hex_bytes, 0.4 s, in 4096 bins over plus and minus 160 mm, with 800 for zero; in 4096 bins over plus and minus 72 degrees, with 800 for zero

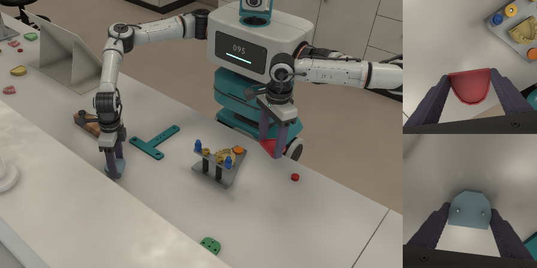R -276 932 988, 0 100 0, 8 0 100, 69. L 208 761 898, 0 100 0, -42 0 91, 71. Base. Camera 966, 1 62 78, 100 -1 0

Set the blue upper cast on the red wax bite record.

7898A667380080080089F8E19E09147FF800755778800800800
